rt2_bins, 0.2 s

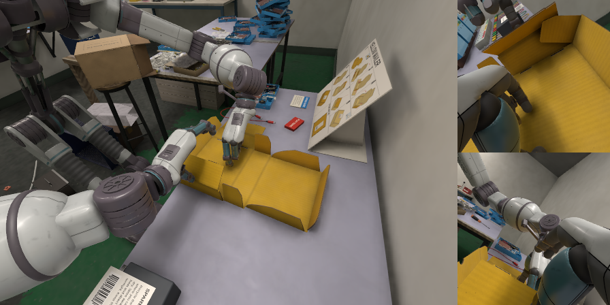R 635 -70 134, 7 63 -77, 8 77 63, 119, tips 22 -12 152, 30 130 153, 6 130 155. L 689 67 17, 1 -1 -100, -3 100 -1, 39, tips 21 -17 146, 22 -100 149, 9 -54 93. Base. Camera 878 -413 533, -29 66 -70, 93 36 -5

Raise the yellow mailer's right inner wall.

0 128 132 129 128 128 128 3 128 128 128 128 128 128 128 128 128 128 128 128 128 128 128 164 129 127 128 128 128 128 128 128 128 128 128 128
